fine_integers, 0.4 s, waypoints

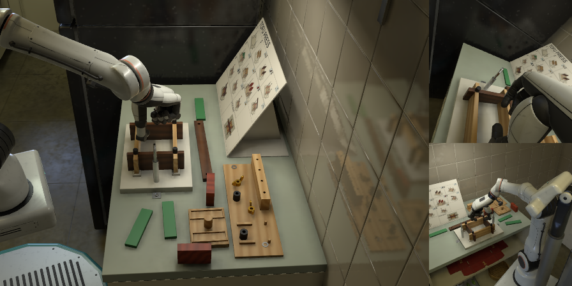R 494 -73 114, 1 2 -100, 73 68 2, 24, tips 24 35 155, 24 98 157, 9 62 105, -14 57 94, -30 55 85. Base. Camera 176 -1131 950, 34 70 -62, 91 -41 3
49352,-7272,11402,12530,28786,326,2363,2365,3483,15504,2366,9796,15677,879,6157,10502,-1372,5668,9377,-2995,5518,8468,0,0,0

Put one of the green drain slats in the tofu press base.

58236,-1241,11885,18590,25145,144,2372,2331,3441,15481,2304,9803,15663,925,6098,10428,-1378,5669,9370,-2964,5519,8485,0,-3,1
